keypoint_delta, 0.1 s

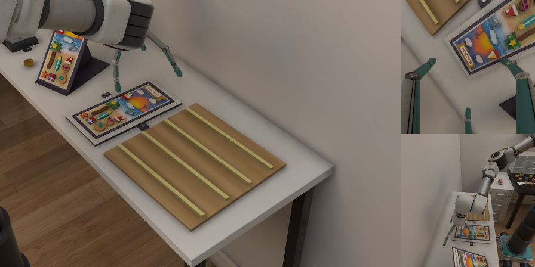R -147 868 1293, 18 97 14, -92 11 36, 175, tips 0 -96 200, 84 49 199, -83 48 200. Base. Camera 925, 0 65 76, 100 0 0

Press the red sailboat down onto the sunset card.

R499511500500500501500500501i500500500m500500500 B500500500
